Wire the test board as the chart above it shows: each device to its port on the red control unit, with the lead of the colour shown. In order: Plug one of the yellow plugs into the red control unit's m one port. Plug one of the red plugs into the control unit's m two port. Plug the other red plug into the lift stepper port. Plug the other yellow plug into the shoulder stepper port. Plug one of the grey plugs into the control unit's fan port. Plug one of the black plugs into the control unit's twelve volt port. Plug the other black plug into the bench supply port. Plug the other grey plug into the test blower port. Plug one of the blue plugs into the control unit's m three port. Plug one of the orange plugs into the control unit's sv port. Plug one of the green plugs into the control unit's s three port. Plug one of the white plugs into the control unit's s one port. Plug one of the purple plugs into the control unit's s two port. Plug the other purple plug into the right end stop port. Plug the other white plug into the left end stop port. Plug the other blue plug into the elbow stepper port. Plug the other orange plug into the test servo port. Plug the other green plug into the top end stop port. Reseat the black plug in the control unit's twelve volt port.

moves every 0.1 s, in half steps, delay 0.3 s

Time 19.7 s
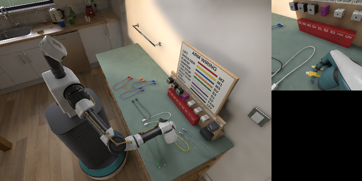C546 R541747387458582538580513559001t516534624i517556626m506544564r490541557l478541551e466691330

R505476493470546509500t504530486i506470484
R507478494471550501500
R506478496476552496500
R510476498479554489500
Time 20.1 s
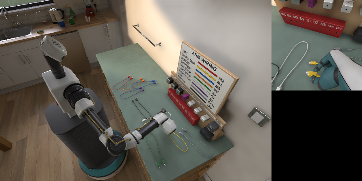C546 R541743385456584531589535530001t516534624i516556626m506545562r490543556l478542551e466688328

R512478497483556484500
R512480498490556478500
R513480499494556474500
R513478501499552471500t504527489i505473487
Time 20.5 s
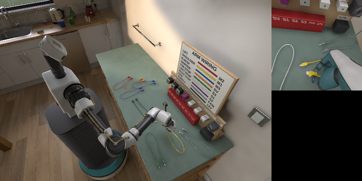C546 R544739383474592530594531485001t516535624i516556626m506545562r489543556l478542551e465686326

R510472502505552467500t503523491i504477489
R508464501507550464500t504526489i505474487
R506454502510548461500t504528488i505471485
R503450503515544459500t505530487i506470484
